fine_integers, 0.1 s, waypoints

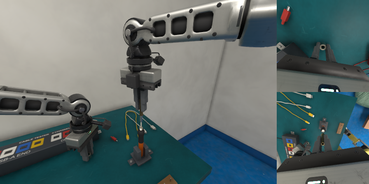R 462 -9 218, 5 -4 -100, -57 -82 0, 10. L 462 191 15, 0 0 -100, -98 20 0, 20. Base. Camera 133 0 387, 94 0 -34, 0 -100 0
46211,-869,21774,29786,-9340,984,971,46216,19075,1473,-19861,24338,-9,1953,0,0,0

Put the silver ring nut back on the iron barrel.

46289,-919,21562,29961,-9386,133,59,46233,19082,1543,-19721,24428,48,0,-13,-28,4
